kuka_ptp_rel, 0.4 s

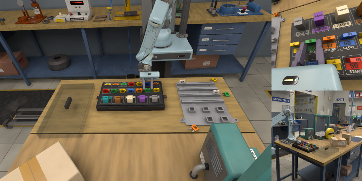R joints 3 52 -23 135 1 -85 -139, 552 -135 915, 88 -2 -48, -3 -100 0, 29. Torso joints 585. Base. Camera 1219 -158 1485, -75 -3 -66, 0 100 -5

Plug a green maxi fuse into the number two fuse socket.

PTP_REL {A1 -2.00, A2 -4.71, A3 -1.72, A4 0.42, A5 -4.12, A6 6.73, A7 1.46}
